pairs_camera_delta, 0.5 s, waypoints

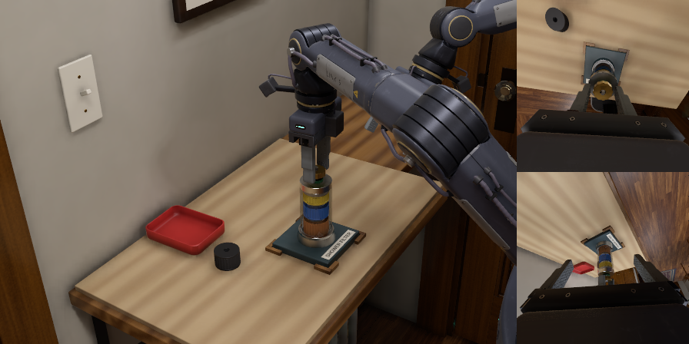R 243 -64 1243, -45 86 21, 44 43 -79, 110. L 102 -6 1193, 5 87 49, 51 -44 74, 43. Camera 1627, -5 -87 -50

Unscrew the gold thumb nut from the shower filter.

R: position x=+0 y=+0 z=+0 rotation rx=+0.0 ry=+0.1 rz=+0.1 | L: position x=+1 y=+0 z=+0 rotation rx=+0.4 ry=+8.0 rz=+4.4 grip=-15
